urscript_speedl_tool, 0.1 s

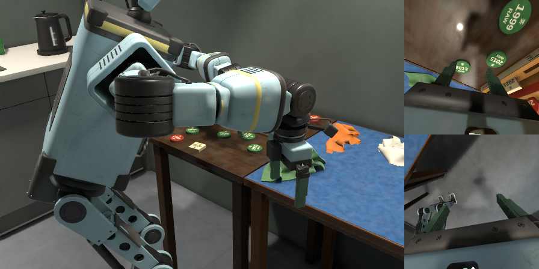R 166 485 764, 0 100 0, 27 0 -96, 110. L 131 615 1366, 23 97 -9, 40 -1 92, 68. Base. Camera 1442, -2 42 91, 100 4 0

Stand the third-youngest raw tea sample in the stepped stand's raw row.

speedl(in_tool([0.000, 0.000, 0.000, 0.00, 0.00, 0.00]), a=5) # right
rq_move(0) # right
speedl(in_tool([-0.095, -0.066, 0.070, 0.01, -0.45, 0.00]), a=5) # left
rq_move(98) # left
set_base([0.000, 0.000, 0.00])
